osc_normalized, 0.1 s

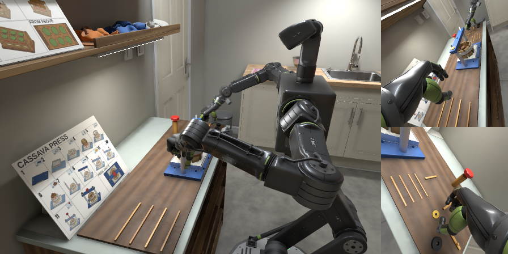R 457 -373 59, 1 0 -100, 87 50 1, 22, tips 17 21 106, 17 72 108, 6 43 74, -10 40 66, -22 39 60. L 391 332 238, 15 -21 -97, -56 79 -26, 35, tips 15 -22 124, 24 -72 125, 6 -72 125, -10 -40 66, -21 -39 60. Base. Camera 164 1076 699, 24 -88 -40, -96 -27 0

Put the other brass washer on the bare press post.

[0.000, -0.003, -0.068, 0.000, 0.000, 0.000, 0.55, 0.000, 0.000, 0.000, 0.000, 0.000, 0.000, 0.000, 0.000, 0.000, 0.000, 0.000, 0.000, 0.000, 0.000, 0.000, 0.000, 0.000, 0.000, 0.000, 0.000, 0.000, 0.26, 0.000, 0.000, 0.000, 0.000, 0.000, 0.000, 0.000, 0.000, 0.000, 0.000, 0.000, 0.000, 0.000, 0.000, 0.000, 0.000, 0.000, 0.000]
